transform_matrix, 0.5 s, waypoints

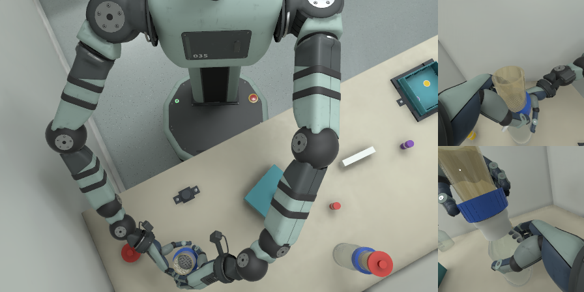R 603 -98 862, -3 94 -34, 100 3 -1, 63, tips 13 2 104, 18 77 106, 3 78 106, -11 78 102. L 601 -97 963, -39 -48 -79, -76 65 -2, 63, tips 12 -3 104, 18 -79 106, 3 -79 105, -11 -75 102. Base. Camera 512 -16 1906, -21 1 -98, 4 100 1
right matrix: -0.007 0.999 -0.035 0.603 0.343 0.035 0.939 -0.098 0.939 -0.006 -0.343 0.862; gripper: 0.063; thumb: 0.013 0.002 0.104; index: 0.018 0.077 0.106; middle: 0.003 0.078 0.106; ring: -0.011 0.078 0.102
left matrix: -0.517 -0.762 -0.391 0.601 -0.593 0.648 -0.479 -0.097 0.618 -0.015 -0.786 0.963; gripper: 0.063; thumb: 0.012 -0.003 0.104; index: 0.018 -0.079 0.106; middle: 0.003 -0.079 0.105; ring: -0.011 -0.075 0.102
base: 0.000 0.000 0.000

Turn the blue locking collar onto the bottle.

right matrix: 0.174 0.867 0.466 0.603 0.295 -0.498 0.816 -0.098 0.939 -0.005 -0.343 0.862; gripper: 0.049; thumb: 0.014 0.027 0.102; index: 0.017 0.063 0.106; middle: 0.003 0.071 0.105; ring: -0.011 0.072 0.102
left matrix: -0.118 -0.989 -0.089 0.601 -0.764 0.148 -0.628 -0.099 0.634 -0.006 -0.773 0.961; gripper: 0.078; thumb: 0.013 0.006 0.104; index: 0.018 -0.086 0.105; middle: 0.004 -0.084 0.105; ring: -0.011 -0.085 0.102
